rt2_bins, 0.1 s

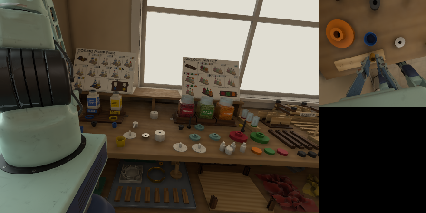R 364 145 915, 0 -1 -100, 1 -100 1, 21. Base. Camera -255 -218 1289, 94 -4 -35, -2 -100 8

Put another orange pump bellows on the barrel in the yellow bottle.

0 128 128 132 128 128 128 255 128 128 128
